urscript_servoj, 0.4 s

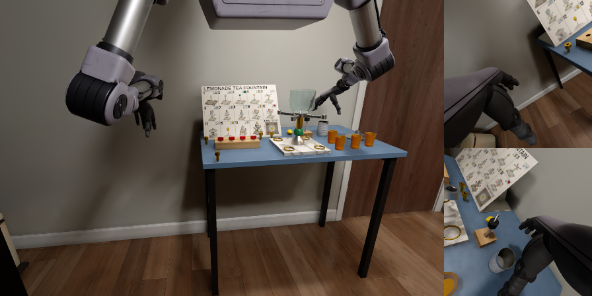R joints 21 41 68 66 -68 -51, 525 -524 134, 0 1 -100, 85 53 1, 96, tips 15 -23 117, 27 116 118, 5 117 118, -17 117 116, -42 112 96. L joints -27 24 126 12 -60 16, 346 344 125, 0 0 -100, -100 0 0, 96, tips 15 12 123, 26 -105 124, 5 -106 125, -16 -106 122, -40 -102 103. Torso joints 617. Base. Camera -581 175 361, 93 -13 -33, -14 -99 -1
servoj([0.3611, 0.7080, 1.1793, 1.1554, -1.1934, -0.8868]) # right
rq_move(0) # right
set_thumb([0.015, -0.023, 0.117]) # right
set_index([0.027, 0.116, 0.118]) # right
set_middle([0.005, 0.117, 0.118]) # right
set_ring([-0.017, 0.117, 0.116]) # right
set_little([-0.042, 0.112, 0.096]) # right
servoj([-0.4713, 0.4110, 2.1943, 0.2017, -1.0524, 0.2720]) # left
rq_move(0) # left
set_thumb([0.015, 0.012, 0.123]) # left
set_index([0.026, -0.105, 0.124]) # left
set_middle([0.005, -0.106, 0.125]) # left
set_ring([-0.016, -0.106, 0.122]) # left
set_little([-0.040, -0.102, 0.103]) # left
set_torso([0.617])
set_base([0.000, 0.000, 0.0000])

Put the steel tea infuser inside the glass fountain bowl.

servoj([0.4316, 0.6596, 1.0271, 1.0948, -1.1389, -0.9390]) # right
set_thumb([0.015, -0.024, 0.117]) # right
set_middle([0.005, 0.117, 0.119]) # right
set_ring([-0.018, 0.117, 0.116]) # right
set_little([-0.042, 0.112, 0.095]) # right
servoj([-0.4712, 0.4132, 2.1941, 0.2039, -1.0524, 0.2731]) # left
